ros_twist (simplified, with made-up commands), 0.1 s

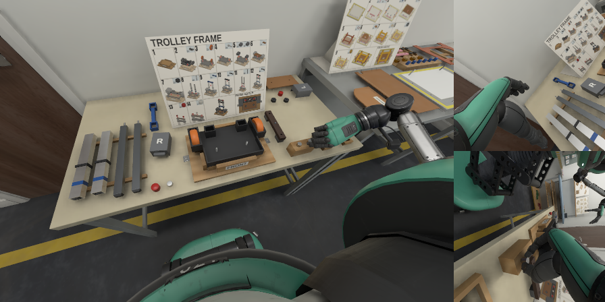R 366 -437 820, 52 22 -82, -38 93 0, 1, tips 15 34 124, 18 58 124, 6 44 63, -10 41 57, -21 40 52. L 467 329 1062, 23 -11 -97, -87 41 -26, 96, tips 15 12 123, 21 -106 124, 4 -106 125, -13 -107 122, -28 -104 102. Base. Head -17 47. Camera 146 -24 1243, 51 -20 -83, -29 -95 5

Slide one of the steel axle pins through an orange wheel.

right_twist: {linear: {x: -0.001, y: 0.002, z: 0.058}, angular: {x: 0.00, y: 0.00, z: 0.00}}
right_gripper: {position: 0.000}
right_thumb: {thumb_x: -0.010, thumb_y: -0.080, thumb_z: 0.040}
right_index: {index_x: -0.019, index_y: 0.070, index_z: 0.040}
right_middle: {middle_x: 0.000, middle_y: 0.000, middle_z: 0.000}
right_ring: {ring_x: 0.000, ring_y: 0.000, ring_z: 0.000}
right_little: {little_x: 0.000, little_y: 0.000, little_z: 0.000}
left_twist: {linear: {x: 0.000, y: 0.000, z: 0.000}, angular: {x: 0.00, y: 0.00, z: 0.00}}
left_gripper: {position: 0.096}
left_thumb: {thumb_x: 0.000, thumb_y: 0.000, thumb_z: 0.000}
left_index: {index_x: 0.000, index_y: 0.000, index_z: 0.000}
left_middle: {middle_x: 0.000, middle_y: 0.000, middle_z: 0.000}
left_ring: {ring_x: 0.000, ring_y: 0.000, ring_z: 0.000}
left_little: {little_x: 0.000, little_y: 0.000, little_z: 0.000}
cmd_vel: {linear: {x: 0.000, y: 0.000}, angular: {z: 0.00}}
head: {pan: 0.00, tilt: 0.00}
